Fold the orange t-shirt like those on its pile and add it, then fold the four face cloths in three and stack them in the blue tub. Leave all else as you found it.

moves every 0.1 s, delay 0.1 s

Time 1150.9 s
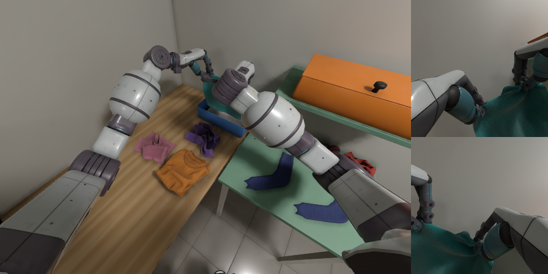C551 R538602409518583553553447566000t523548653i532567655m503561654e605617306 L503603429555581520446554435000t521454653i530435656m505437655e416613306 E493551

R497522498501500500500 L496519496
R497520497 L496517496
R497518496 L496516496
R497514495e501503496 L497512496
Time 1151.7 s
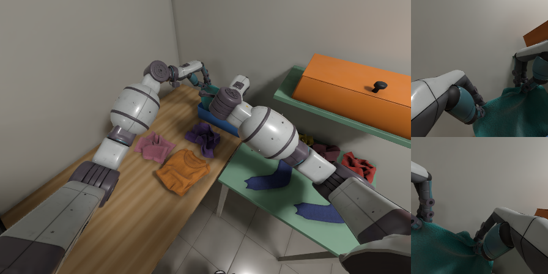C551 R536613407517582554553446565000t523548653i532567655m503561654e605621301 L501613426556580521446554436000t521454653i530435656m505437655e415618301 E493551

hold
hold
Re495505498
Re488514492
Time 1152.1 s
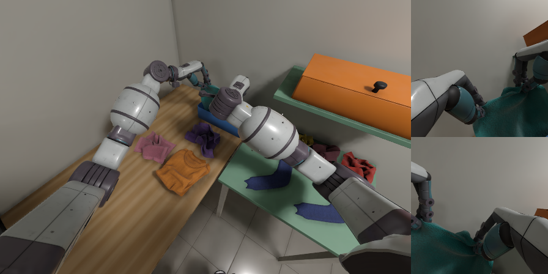C551 R536613407517582554553446565000t523548653i532567655m503561654e605622301 L501613426556580521446554436000t521454653i530435656m505437655e415618301 E493551

Re481521487
Re478523485
R499500500500500499500e481519488
Re489510493
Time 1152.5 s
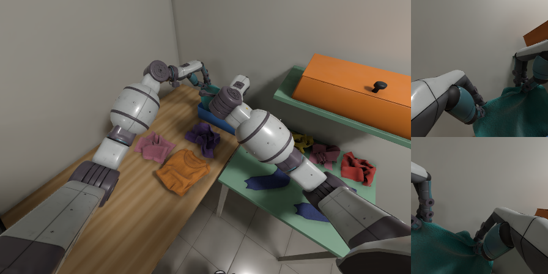C551 R536613407517583553553447566000t523548653i532567655m503561654e597631296 L501613426556580521446554436000t521454653i530435656m505437655e415618301 E493551

hold
hold
hold
hold
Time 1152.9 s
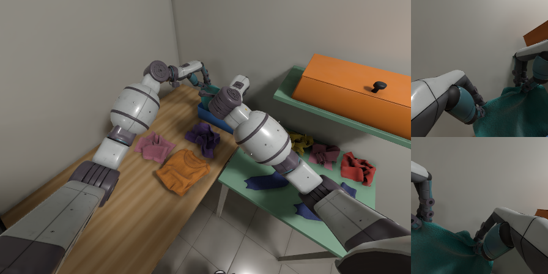C551 R536614407518583553553446566000t523548653i532567655m503561654e596632295 L501613426556580521446554435000t521454653i530435656m505437655e415618301 E493551

L500499500
hold
hold
hold
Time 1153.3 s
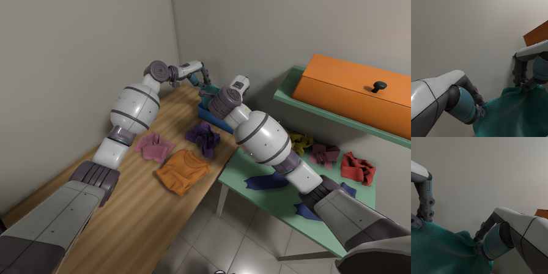C551 R536613407518583554553446566000t523548653i532567655m503561654e596632295 L501613426556580521446554436000t521454653i530435656m505437655e415618301 E493551

hold
hold
R501502500 L500502500
R501505500 L500504500
R501506501 L500506501
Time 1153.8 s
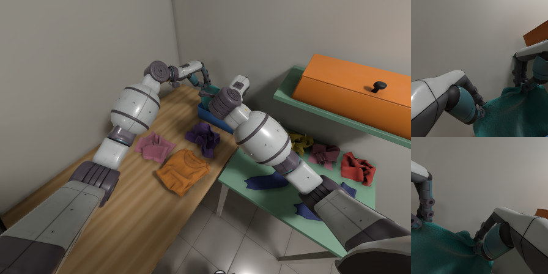C551 R536614407518583554553446566000t523548653i532567655m503561654e596632295 L501614426556580521446554436000t521454653i530435656m505437655e415618301 E493551

R501506502 L501506502
R502506503 L503506504
R504507505 L505507506
R507507510 L508507511
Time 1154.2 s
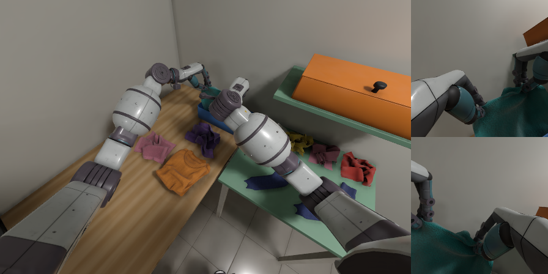C551 R537617409518583553553446566000t523548653i532567655m503561654e596632294 L502617428556580521446554436000t521454653i530435656m505437655e417618302 E493551

R510507514 L510507515
R512508517 L513508519
R513508519e507495503 L514509521
R514509519 L514509522
